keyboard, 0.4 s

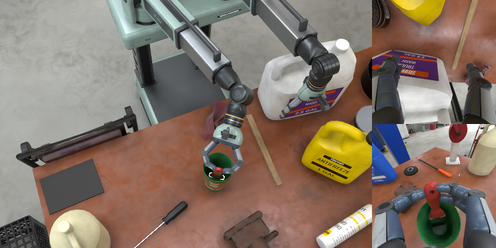R 92 1134 395, -31 44 -84, -93 4 36, 20, tips 0 -23 129, 12 10 131, -12 18 132. L 394 1167 635, 0 100 0, -93 0 -37, 126, tips 0 75 145, 12 -74 147, -12 -74 147. Camera 1362, 0 90 44, 100 0 0

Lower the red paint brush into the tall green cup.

R> a1 f18 s4 i1 x15
